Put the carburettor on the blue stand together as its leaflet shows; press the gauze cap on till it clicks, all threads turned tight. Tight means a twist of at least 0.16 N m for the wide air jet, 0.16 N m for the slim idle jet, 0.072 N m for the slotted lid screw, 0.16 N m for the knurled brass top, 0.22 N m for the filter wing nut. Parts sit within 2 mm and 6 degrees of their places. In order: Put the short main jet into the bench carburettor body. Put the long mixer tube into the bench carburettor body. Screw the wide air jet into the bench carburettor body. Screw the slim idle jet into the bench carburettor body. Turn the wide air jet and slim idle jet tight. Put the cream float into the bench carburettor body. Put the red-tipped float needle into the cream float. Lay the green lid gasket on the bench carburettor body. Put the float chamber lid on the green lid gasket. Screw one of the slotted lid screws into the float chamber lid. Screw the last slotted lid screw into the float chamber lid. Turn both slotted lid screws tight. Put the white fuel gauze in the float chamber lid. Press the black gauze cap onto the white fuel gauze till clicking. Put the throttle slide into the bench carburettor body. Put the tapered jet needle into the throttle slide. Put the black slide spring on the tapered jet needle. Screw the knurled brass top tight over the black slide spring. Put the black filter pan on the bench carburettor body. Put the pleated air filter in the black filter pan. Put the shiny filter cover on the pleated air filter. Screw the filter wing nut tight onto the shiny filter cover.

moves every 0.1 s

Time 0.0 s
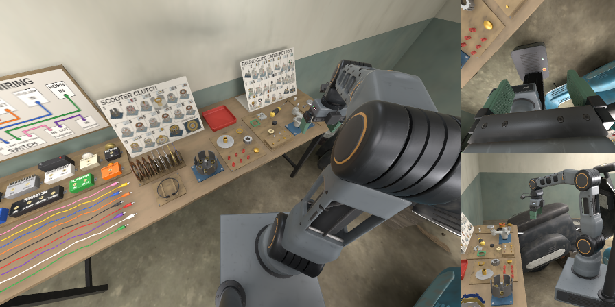C554 R580605353501600500600499504094e547536277 E498554

hold
B500500498
B500500491
B500500481
B500500471
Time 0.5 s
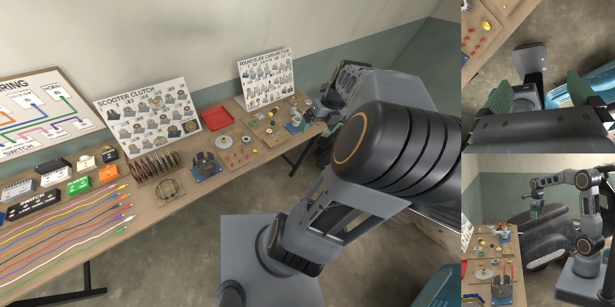C554 R580605353501600500600499504094e547536277 E498554

R501500500 B500500462
B500500454
B500500447
B500500440
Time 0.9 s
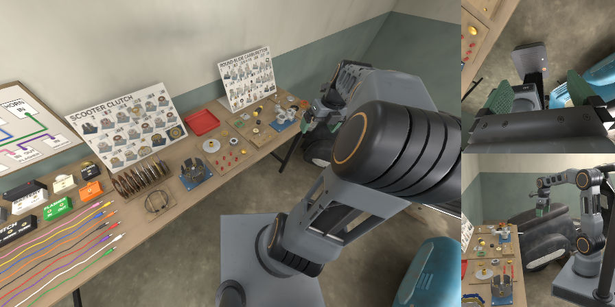C554 R580605353501600500600499504094e547536277 E498554

B500500434
R501500500 B500500429
B500500425
B500500421
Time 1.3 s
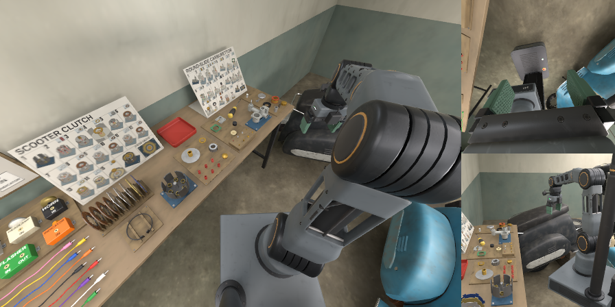C554 R580605353501600500600499504094e547536277 E498554

B500500418
B500500416
B500500416
R500500499 B500500417
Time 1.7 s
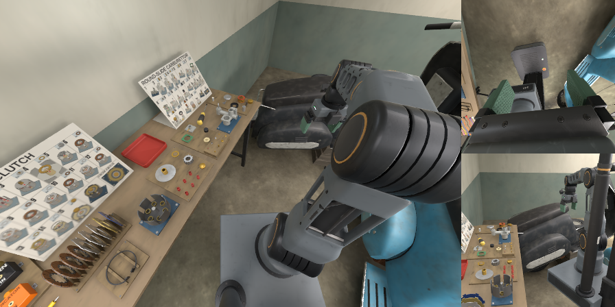C554 R580605353501600500600499504094e547536277 E498554

B500500419
B500500422
B500500426
B500500431
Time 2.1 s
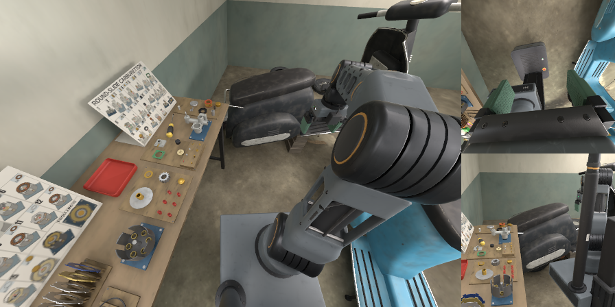C554 R580605353501600500600499504094e547536277 E498554

B500500437
B500500444
B500500451
R499500501 B500500459
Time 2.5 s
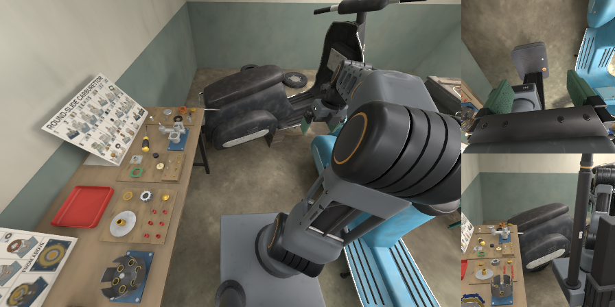C554 R580605353501600500600499504094e547536277 E498554

B500500468
B500500477
B500500486
R499500500
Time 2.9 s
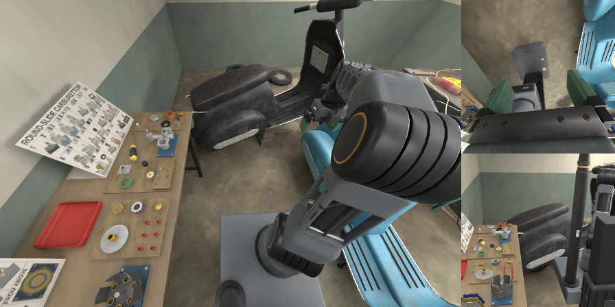C554 R580605353501600500600499504094e547536277 E498554

B504500500
B512500501
B520500501
B527500500
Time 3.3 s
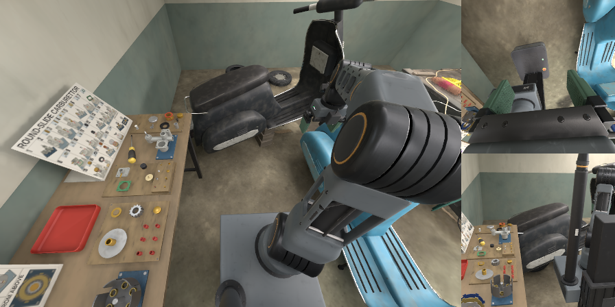C554 R580605353501600500600499504094e547536277 E498554

B534500500
B541500500
B548500500
B553500500
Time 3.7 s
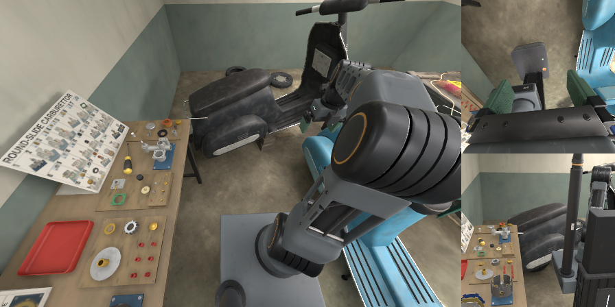C554 R580605353501600500600499504094e547536277 E498554

B558500501
B562500501
B567500500
B569500500
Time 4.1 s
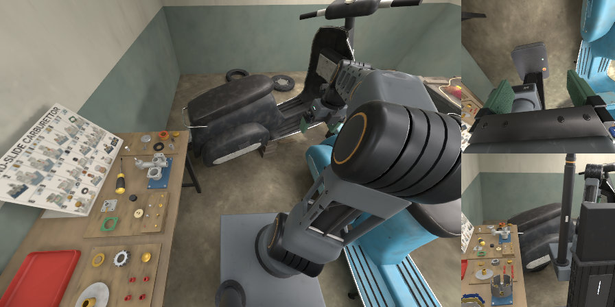C554 R580605353501600500600499504094e547536277 E498554

B571500500
B573500500
B573500500
B572500500
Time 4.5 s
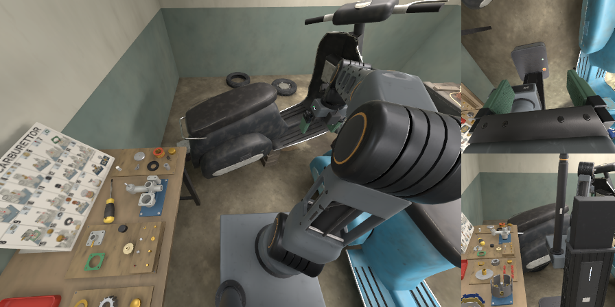C554 R580605353501600500600499504094e547536277 E498554

B570500501
B568500501
B565500500
B561500500
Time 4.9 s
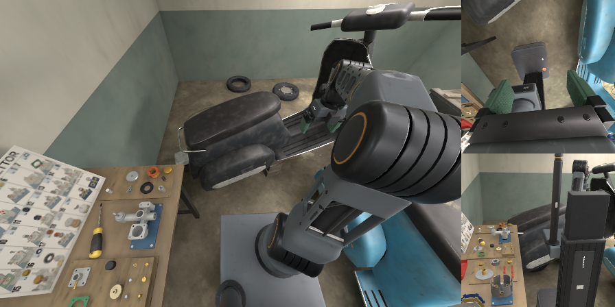C554 R580605353501600500600499504094e547536277 E498554

B556500500
B551500500
B545500500
B538500500
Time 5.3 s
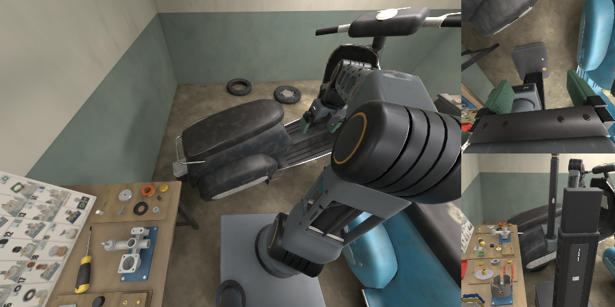C554 R580605353501600500600499504094e547536277 E498554

B531500500
B524500500
B516500500
B508500500
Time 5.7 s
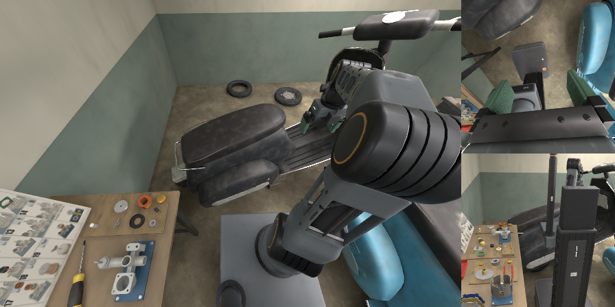C554 R580605353501600500600499504094e547536277 E498554

B502500502
B501500507
B501500514
B502500521
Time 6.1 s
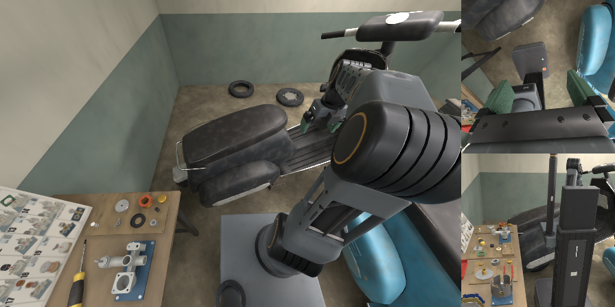C554 R580605353501600500600499504094e547536277 E498554

B503500528
B504500535
R499500501 B505500541
B505500546
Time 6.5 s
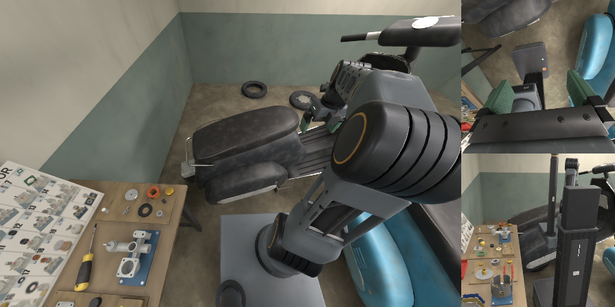C554 R580605353501600500600499504094e547536277 E498554

B506500552
B507501558
B507501562
B507501566
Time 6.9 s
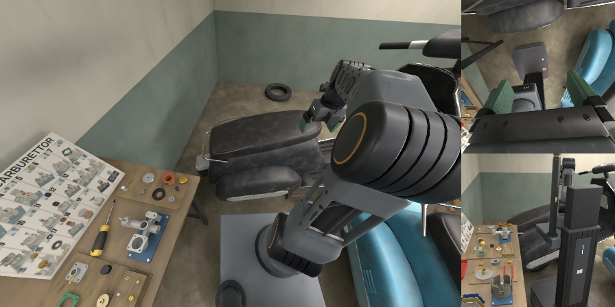C554 R580605353501600500600499504094e547536277 E498554

B508501571
B509501575
B510501578
R499500500 B510501580
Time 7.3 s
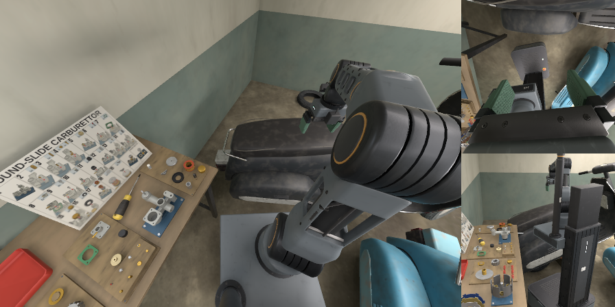C554 R580605353501600500600499504094e547536277 E498554

B509501582
B509501583
B510501585
B510501586
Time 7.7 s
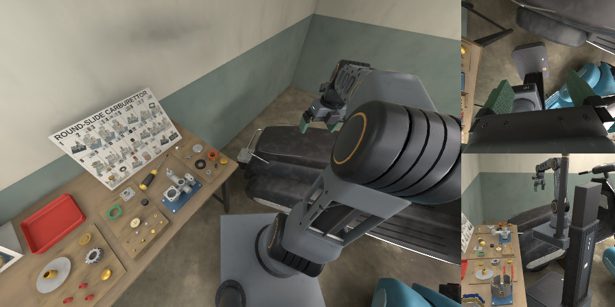C554 R579605353501600500600499504094e547536277 E498554

B510501587
B510501586
B510501584
B509501582
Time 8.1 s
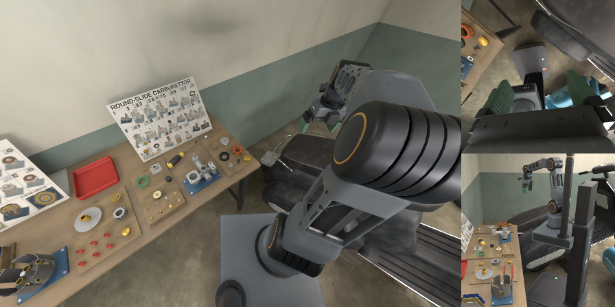C554 R579605353501600500600499504094e547536277 E498554

B509501579
B509501578
B509501575
B508501570
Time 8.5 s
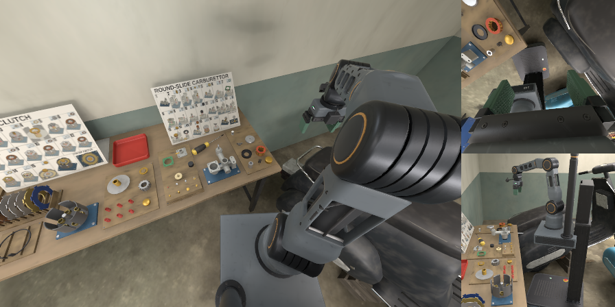C554 R579605353501600500600499504094e547536277 E498554

B508501566
B507501562
B506501557
B505501550
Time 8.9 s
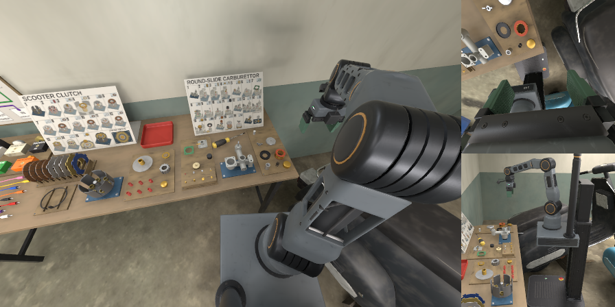C554 R579605353501600500600499504094e547536277 E498554

R501499499 B505501545
R501500500 B505501540
B504501533
B503501526
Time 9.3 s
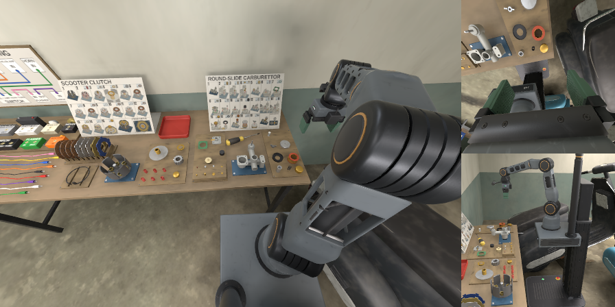C554 R580605353501600500600499504094e547536277 E498554

B502501520
B501501514
R501500500 B500501507
hold
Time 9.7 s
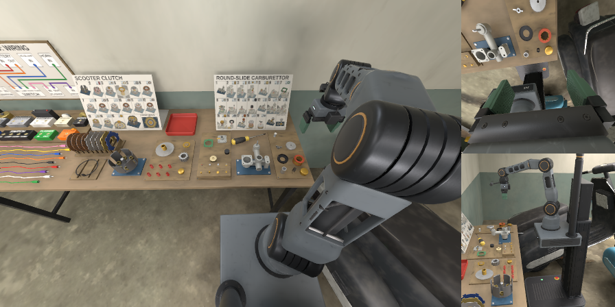C554 R580605353501600500600499504094e547536277 E498554

hold
hold
R500501500 B500500500
R500507500e500507500
R500515500e500515500
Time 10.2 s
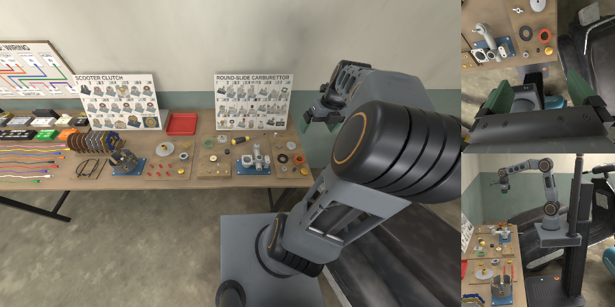C554 R580605353501600500600499504094e547536278 E498554

R500519500e500520500
R500518500e500519500
R500512500e500514500
R500505500
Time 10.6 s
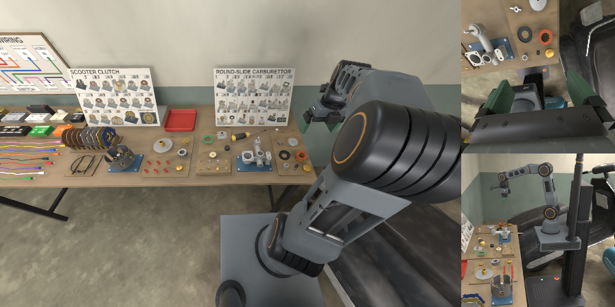C554 R580605353501600500600499504094e547536277 E498554

hold
hold
hold
hold
E487500
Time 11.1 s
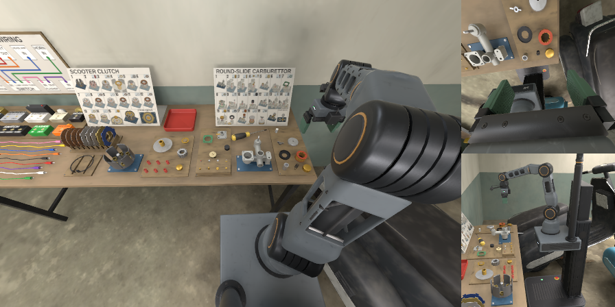C554 R580605353501600500600499504094e547536277 E498554

E465499
E445498
E442498
E459499
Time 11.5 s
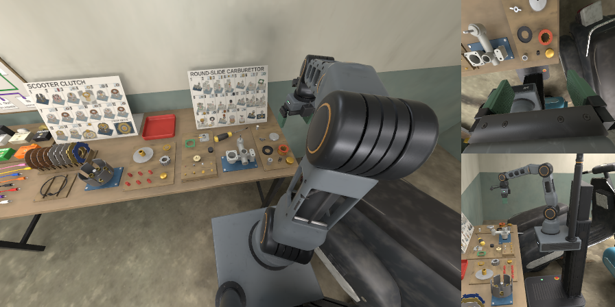C554 R557605365501600500598499522094e538536285 E487554

hold
hold
hold
hold
hold
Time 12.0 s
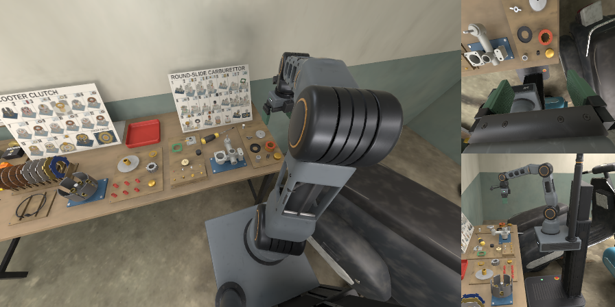C554 R547605369501600500596499529094e534536287 E483554

hold
R499497500
R496495499500500500460
R486498495500500500460
R473505490499500501460
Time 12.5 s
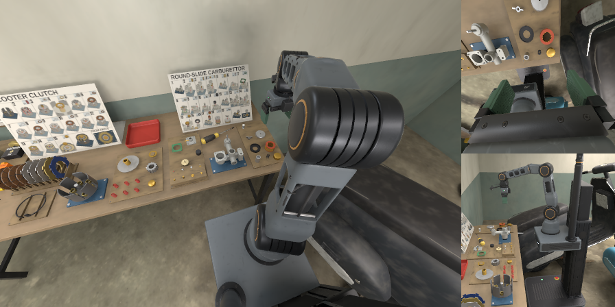C554 R544604368501600500596499529094e534536286 E483554

R460512486
R450516483
R445518481500500500460
R444520479500501500460
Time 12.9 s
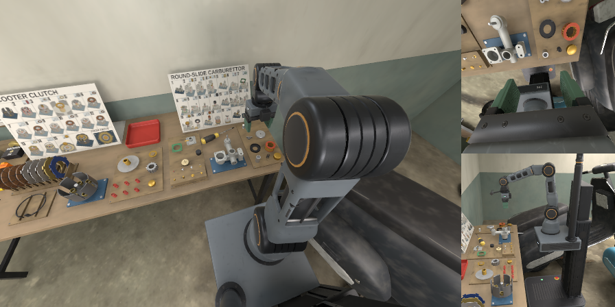C554 R524610361501600500596500529068e531535281 E483554

R443520479500501500460
R443520480500500501460
R442520480500500501468
R442520480
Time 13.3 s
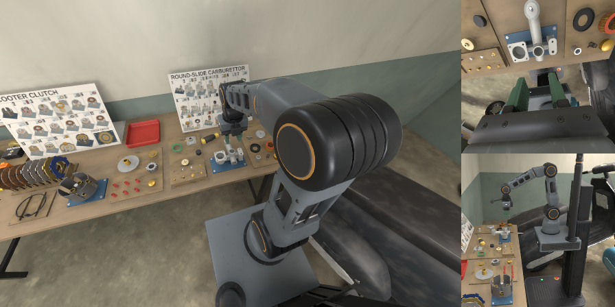C554 R500619353501600500596499529032e529535281 E483554

R442520480
R442521480
R443520480500501501500
R443520480
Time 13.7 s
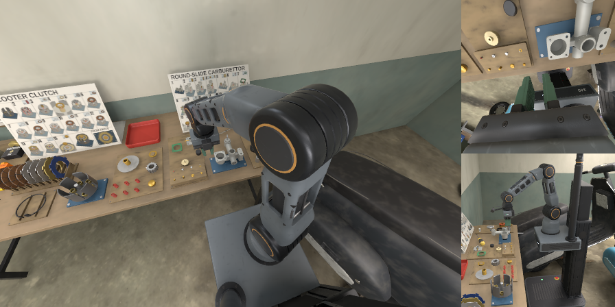C554 R475628344501600500596499528018e521537286 E483554

R442520480
R443520480
R444519481
R447519482
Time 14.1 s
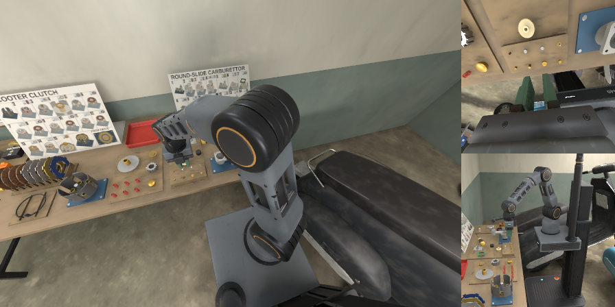C554 R451636335501600500596499528018e508541291 E483554

R460520486499501500500
R474520491
R487516497500500501500
R496510499
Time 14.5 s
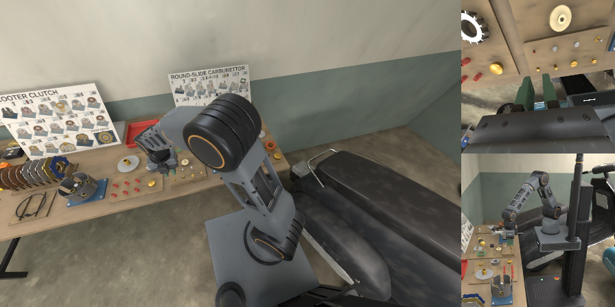C554 R439644331501600500596499527018e498546294 E483554

R500504500
hold
hold
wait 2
R500503501
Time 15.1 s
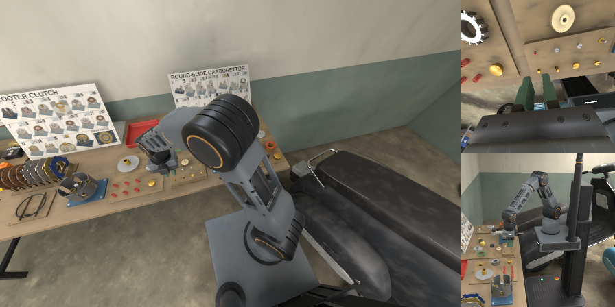C554 R439645331500600500596500527018e497546294 E483554

R500507501
R499514502
R499520503
R500523503
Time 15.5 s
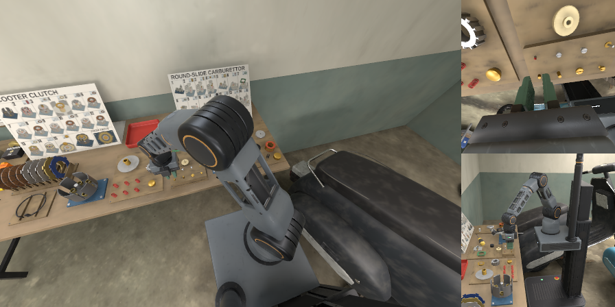C554 R439651332500600500596500527018e495549296 E483554

R500520502501500501500
R500513501
R500507500
hold
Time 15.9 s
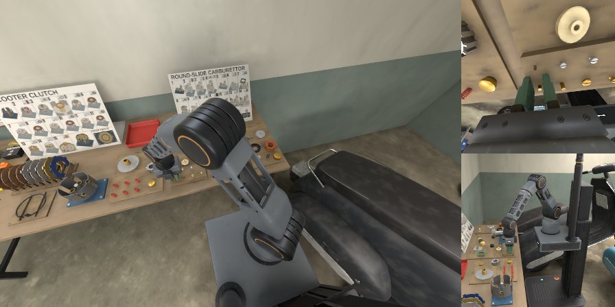C554 R439657332499600501596500527018e492551298 E483554

hold
R500500500500500500482
hold
hold
hold
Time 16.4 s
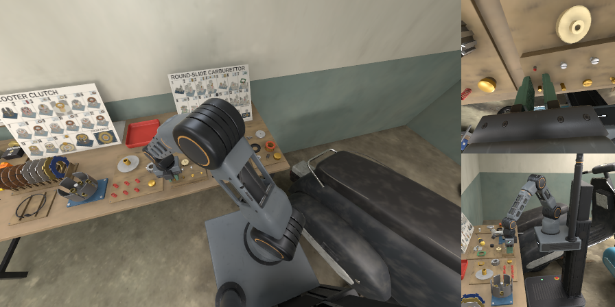C554 R439657332499600501596500527016e492551298 E483554

hold
hold
hold
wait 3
R500496500
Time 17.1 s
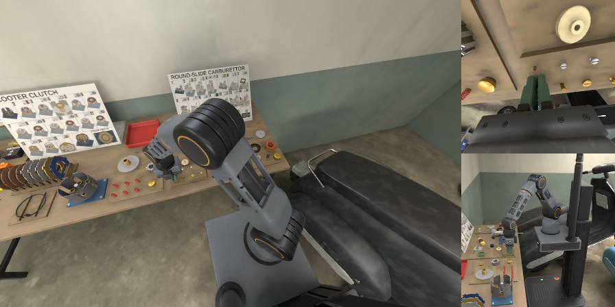C554 R439657332500600501596500527005e492551298 E483554

R501492500
R502488501
R506485503
R519481508
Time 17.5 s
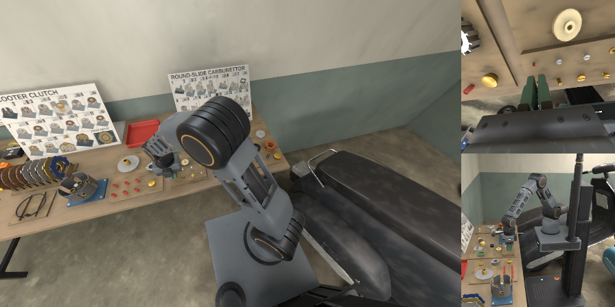C554 R440652333499600501596500527005e495549297 E483554

R535478513
R547480518
R554485521
R557488523
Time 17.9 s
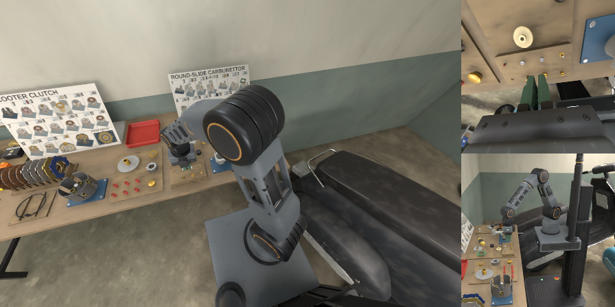C554 R458644340499600501596501527005e508542295 E483554

R558488523
R558487523
R558487522
R558488523
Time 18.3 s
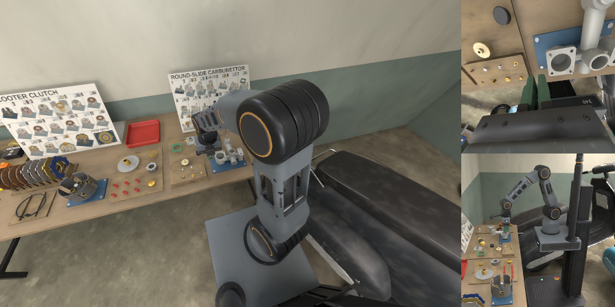C554 R482639350499600500596501527005e519538292 E483554

R558490523
R557496522
R552503520
R539513516
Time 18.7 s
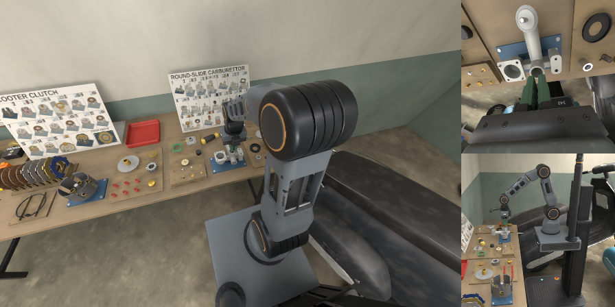C554 R506637359499600500596501527005e526538292 E483554

R524519510
R511517505
R503510501
R500504500
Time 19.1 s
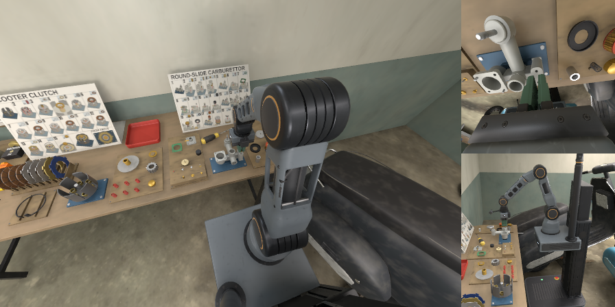C554 R513643361500600500596500527005e526539297 E483554

R500501500
hold
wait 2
R500501500
hold
